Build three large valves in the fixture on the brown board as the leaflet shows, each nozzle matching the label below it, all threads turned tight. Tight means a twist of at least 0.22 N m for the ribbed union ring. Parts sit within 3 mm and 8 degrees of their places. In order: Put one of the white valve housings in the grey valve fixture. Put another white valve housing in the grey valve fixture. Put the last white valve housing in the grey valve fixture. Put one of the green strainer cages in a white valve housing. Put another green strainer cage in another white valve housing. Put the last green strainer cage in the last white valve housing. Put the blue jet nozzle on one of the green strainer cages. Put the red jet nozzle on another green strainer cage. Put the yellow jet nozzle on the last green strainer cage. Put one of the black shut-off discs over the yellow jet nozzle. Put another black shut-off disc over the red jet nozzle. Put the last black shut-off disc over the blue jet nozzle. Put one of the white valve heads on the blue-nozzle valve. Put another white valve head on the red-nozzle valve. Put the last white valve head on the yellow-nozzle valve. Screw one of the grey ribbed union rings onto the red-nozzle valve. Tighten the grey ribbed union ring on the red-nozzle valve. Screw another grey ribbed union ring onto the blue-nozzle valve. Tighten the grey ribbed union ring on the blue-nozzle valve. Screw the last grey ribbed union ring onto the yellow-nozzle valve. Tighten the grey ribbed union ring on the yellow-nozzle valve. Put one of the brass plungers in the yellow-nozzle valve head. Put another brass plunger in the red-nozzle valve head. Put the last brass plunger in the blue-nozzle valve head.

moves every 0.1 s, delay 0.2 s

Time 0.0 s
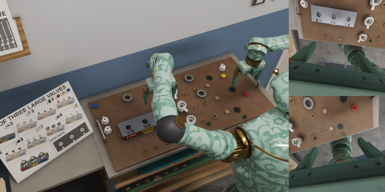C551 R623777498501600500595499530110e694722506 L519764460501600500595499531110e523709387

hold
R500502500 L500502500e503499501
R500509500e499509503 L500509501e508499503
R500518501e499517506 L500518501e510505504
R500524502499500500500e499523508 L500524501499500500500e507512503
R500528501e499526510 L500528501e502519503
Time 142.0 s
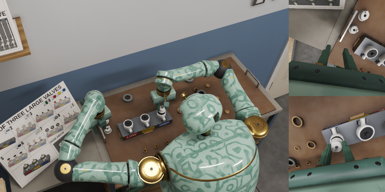C551 R525812484500600500405500469029e594763506 L453806449500600500581500558034e430772383

R500507501
R500506500
R500505500
R500504499
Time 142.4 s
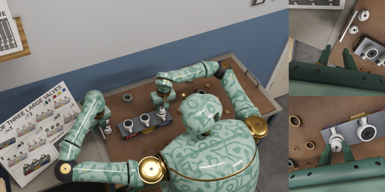C551 R525815485500600500405500469029e594765506 L453806449500600500581500558034e430772383

R500503499
R501503500
hold
hold
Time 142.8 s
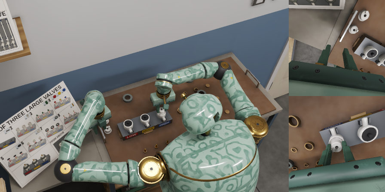C551 R525816485500600501405500468029e594766506 L453806449500600500581500558034e430772383

hold
R500500500
hold
hold
hold
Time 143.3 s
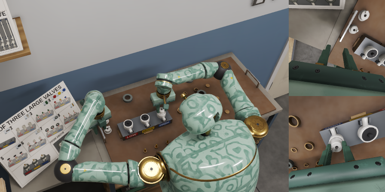C551 R525816485500600500405500469029e594766506 L453806449500600500581500558034e430772383

R501500500500500500510
hold
hold
R500499499
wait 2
R500490500 L502497504500508500513
R501479500500499500500 L503496509500517500500
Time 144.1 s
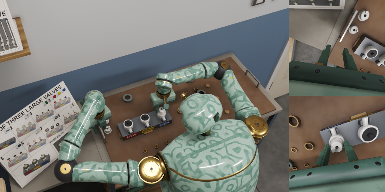C551 R525816485500600500405500469039e594766506 L453806449500600500581500558034e430772383

R505468500500498500500 L505500516500526500500
R511461502500497500500 L506507521500533500500
R525467509500495500500 L507513523500537500500
R539479514500493500500 L507517522500539500500
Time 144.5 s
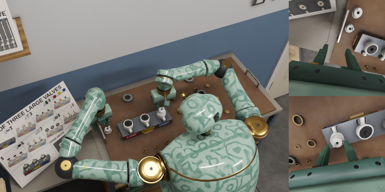C551 R526808485500600500406500467039e595761505 L454806453500600500593500537047e430772387

R548492517500493500500 L507520521500540501500
R550501517500492499500 L505521518501540501500
R550508517500492499500 L504521513501536500500
R548512516500492499500 L503520509500531500500
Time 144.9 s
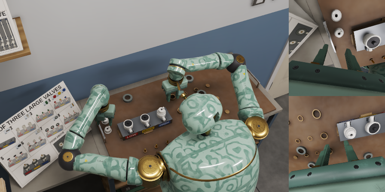C551 R541799490499600500409499459039e611755507 L457813463500600499598500480047e430777398

R544514515500493499500 L502515506500523500500e502518507
R538513513500494499500 L501510503500515500500
R528511509500496499500 L500504500501507501500
R518507505500497499500
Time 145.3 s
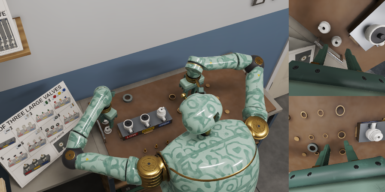C551 R561803497499600500414499448039e632758507 L458821467500600500578499438047e431785402

R509504502 L500500499500500500500
hold
hold
hold
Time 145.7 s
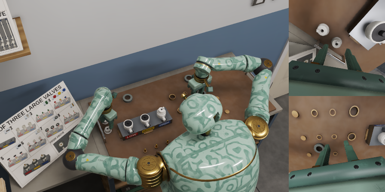C551 R570806500500600500417500444039e641761505 L458823467500600500574500433047e431787402

L500506500
L500514500
L500517500
L500517499
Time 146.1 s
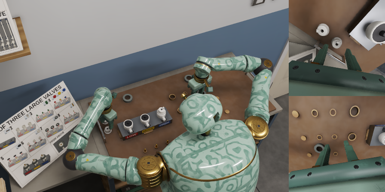C551 R570806500500600500417500444039e641761505 L458824468500600500574500433047e431788402

L500515499
L500512499
L500508500
L500505500
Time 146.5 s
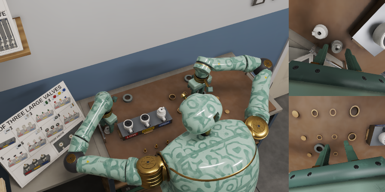C551 R570807500500600500417500444039e641761505 L458831467500600500574500433047e432792401

hold
hold
hold
L501500499500500500460
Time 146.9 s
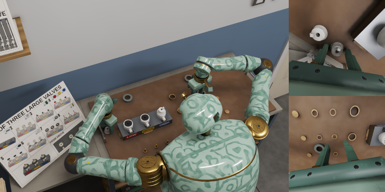C551 R570807500500600500417500444039e641761505 L458834468500600500574500433047e432794401

L501500499500500500460
L500499499500500500460
L500499499500500500490
L500499500500500500490
L500500500500500500490
hold
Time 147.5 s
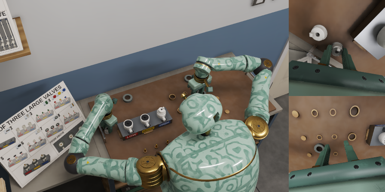C551 R570807500500600500417500444039e641761505 L458834467500600500574500433028e432794401

hold
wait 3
L501491499
L501481499
L502470500500501500500
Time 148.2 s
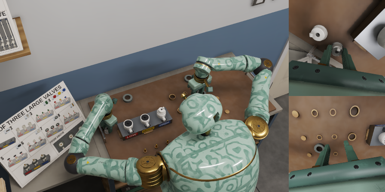C551 R570807500500600500417500444039e641761505 L458834468500600500574500433028e432794401

L504463500500503500500
L513462499500506500500
L524466499500508500500
L534474499500509500500
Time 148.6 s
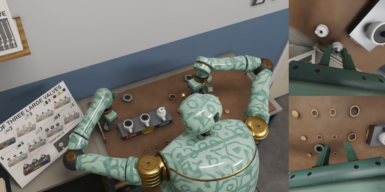C551 R570807500500600500417500444039e641761505 L459822468500600500573500431028e431787403

L540483499500509500500
L539493499500508500500
L534499499499507499500
L525502499500506499500
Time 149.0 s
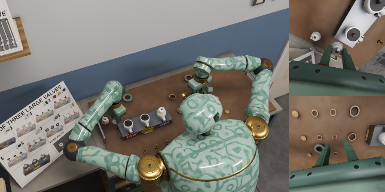C551 R570807500500600500417500444039e641761505 L472811467499600501564501423028e433778409

L516504499500504499500
L508503499
hold
hold
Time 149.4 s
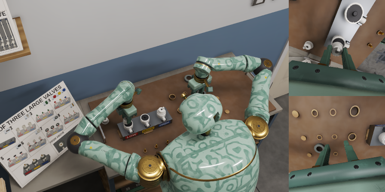C551 R570807500500600500417500444039e641761505 L483811467500600500557500418028e435777415

L500499500
hold
L501502500
L501505500
L501506500
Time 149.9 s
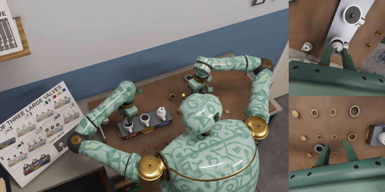C551 R570807500500600500417500444039e641761505 L484812467500600500557500418028e436777416

L500506499
L500505499
L500504499
L501503500
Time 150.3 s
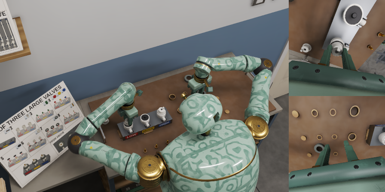C551 R570807500500600500417500444039e641761505 L484815467500600500557500418028e436779416

L501502500
L500501500
hold
L500500499
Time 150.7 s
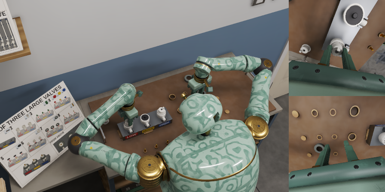C551 R570807500500600500417500444039e641761505 L484816467500600500557500417028e436780416

L500500499500500501500
hold
hold
L500500500500500500510
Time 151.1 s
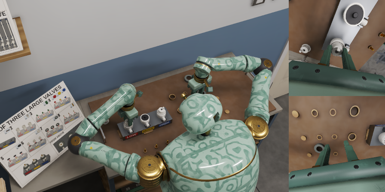C551 R570807500500600500417500444039e641761505 L484816467500600500557500418028e436780416

hold
hold
L501499499
hold
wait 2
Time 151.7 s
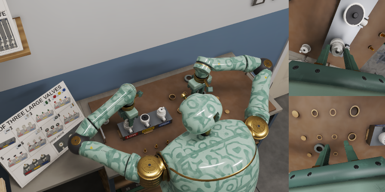C551 R570807500500600500417500444039e641761505 L484816467500600500557500418038e436780416

L500491499
L500481500
L498472501
L493469503
L480481509500499499500e499484493
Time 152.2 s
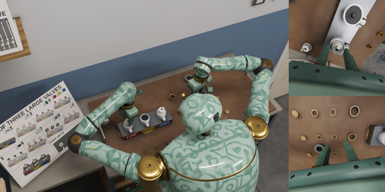C551 R570807500500600500417500444039e641761505 L484813467500600500557500418038e436777416

L468498515500497499509
L462510518500497500500
L462516518500497501500
L464520517501497501500
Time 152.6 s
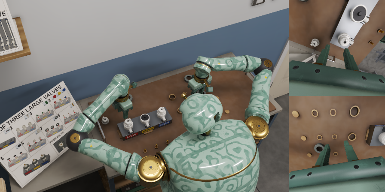C551 R570806500500600500417500444039e641761505 L476805471501600500558499419046e436771414

L467523516501497501500
L472524513
L478524511501498500500
L486520507501498500500
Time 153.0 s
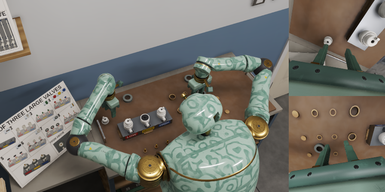C551 R570807500500600500417500444039e641761505 L461813479500600500562500421047e435779414

L493514503
L498507501500499501500
L499502500
hold
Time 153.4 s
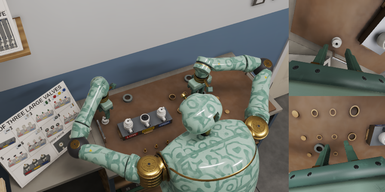C551 R570807500500600500417500444039e641761505 L454822482501600500563500422047e435785414

hold
L501507499
L501515498
L500518498
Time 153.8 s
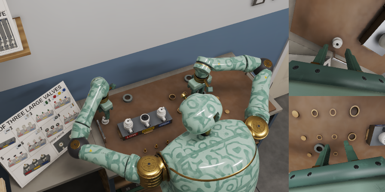C551 R570807500500600500417500444039e641761505 L453823482500600500564500423047e435785414

L500517499
L501515499
L501512500
L500508500
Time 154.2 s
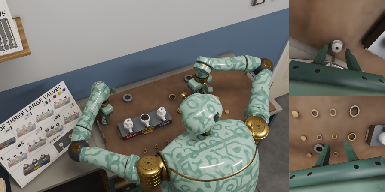C551 R570807500500600500417500444039e641761505 L454831482500600500564500423047e435789413

L500505500
hold
hold
hold
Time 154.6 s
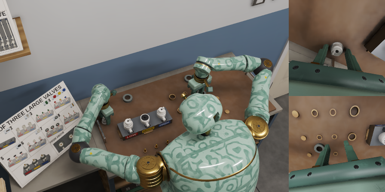C551 R570807500500600500417500444039e641761505 L454834482500600500564500423047e435792413

L500499499500500500460
L500500499500500500460
L500500499500500500461
hold
hold
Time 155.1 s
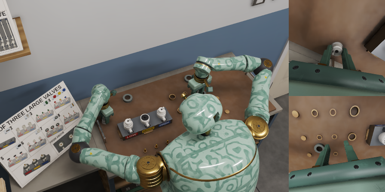C551 R570807500500600500417500444039e641761505 L454834482500600500564500423028e435792412

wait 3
L501489500
L501477499500502500500
L505467499500509500500
L509463498500518500500e501484506
L518465498500528500500e503487509
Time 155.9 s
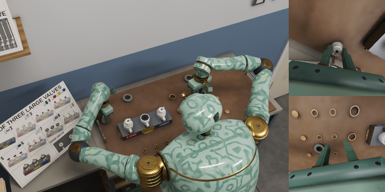C551 R570807500500600500417500444039e641761505 L454830482500600500563500422028e435789413

L528470497500537500500e504484511
L535476496500540501500e504481510
L537481495500541500500e504480509
L539485494500541500500e506482511
